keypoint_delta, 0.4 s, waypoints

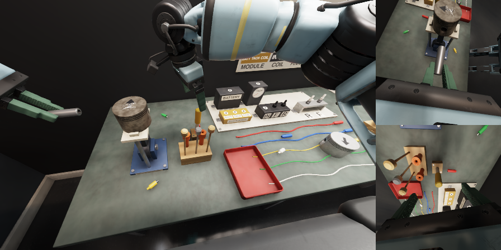R 20 238 358, 24 97 9, -40 1 92, 110. L -338 207 240, 63 77 11, 17 1 -99, 19. Base. Head -9 46. Camera 469, 0 72 69, 100 0 0

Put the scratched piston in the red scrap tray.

R478474504448500462561500483 L500500500497499519503499481 B500500500 E500500
